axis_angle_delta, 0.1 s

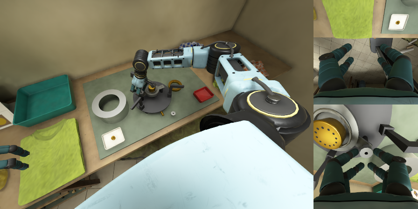R 513 -183 130, 14 13 -98, -49 87 4, 31, tips 18 -23 130, 19 24 131, -19 12 127, -19 -11 127. L 346 294 313, 0 -3 -100, -11 -99 3, 62, tips 19 39 131, 19 -39 131, -19 -39 131, -19 39 131. Base. Head -34 59. Camera 109 -37 665, 43 -29 -86, -56 -83 0

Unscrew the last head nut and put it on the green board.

right position: 0.3 -0.9 0.0; rotation: -0.07 0.02 -1.00 38.1; gripper: 3.0; thumb: 0.0 0.1 0.1; index: 0.0 0.0 0.0; middle: 0.0 1.0 0.3; ring: 0.0 -1.1 0.3
left position: 0.0 0.0 0.0; gripper: 6.2; thumb: 0.0 0.0 0.0; index: 0.0 0.0 0.0; middle: 0.0 0.0 0.0; ring: 0.0 0.0 0.0
base: 0.0 0.0 0.0
